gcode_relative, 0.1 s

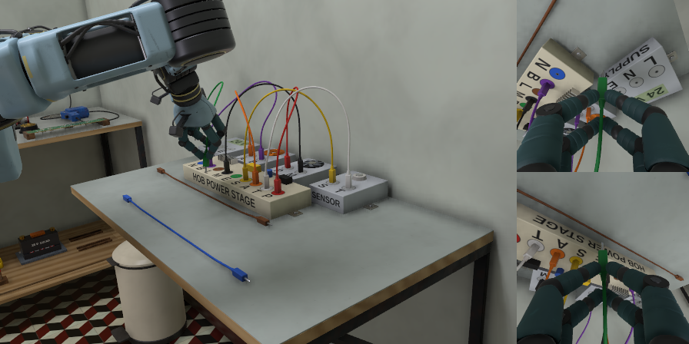R 500 -23 928, 37 23 -90, -54 84 0, 4, tips 19 -9 129, 19 11 130, -19 5 128, -19 -5 128. L 626 230 929, 33 -29 -90, 68 74 1, 4, tips 19 9 129, 19 -11 130, -19 -5 127, -19 4 128. Base. Camera -4 -941 1199, 54 78 -30, 81 -58 -7

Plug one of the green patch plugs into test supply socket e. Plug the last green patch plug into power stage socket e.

T1 G91 G1 X6.2 Y1.3 Z-1.6 A1.2 B-1.4 C-1.7 S0.0
T2 G91 G1 X5.1 Y-0.7 Z-1.7 A-1.4 B-1.6 C3.6 S0.0
